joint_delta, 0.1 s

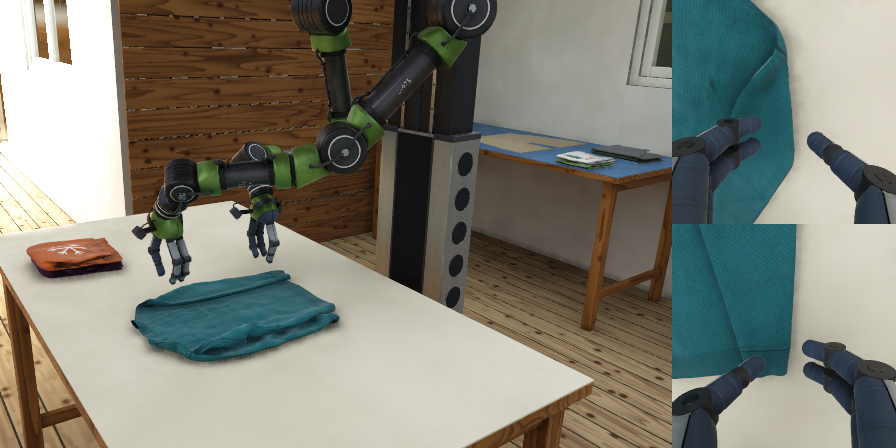R joints -2 -23 118 41 -87 102, 324 -137 65, 0 3 -100, -15 -99 -3, 34, tips 0 -26 146, 12 25 147, -12 25 147. L joints -34 34 50 32 -61 121, 571 -165 64, 0 3 -100, 13 -99 -3, 42, tips 0 30 145, 12 -29 146, -12 -29 146. Torso joints 711. Base. Camera 1194 1069 609, -65 -70 -30, -74 67 3

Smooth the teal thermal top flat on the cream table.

R506505469510514481499t500500499i500500500m500500500 L499516446504529481501t500500500i500500500m500500500 B500500500
